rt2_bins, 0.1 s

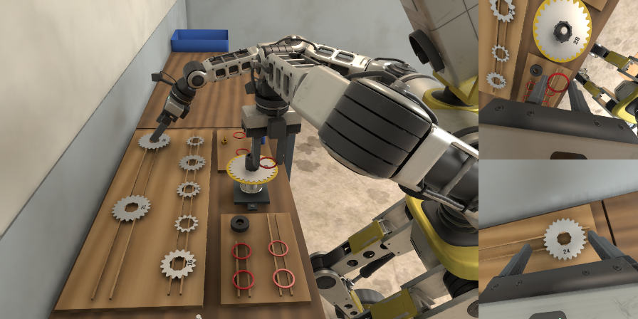R 705 -277 70, 60 7 -80, 10 -100 -2, 110. L 383 11 163, 0 0 -100, -97 -25 0, 41. Base. Camera 428 584 554, 2 -82 -57, -100 -4 1

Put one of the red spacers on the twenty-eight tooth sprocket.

0 128 128 128 128 128 128 1 135 112 130 128 128 128 184 128 128 128
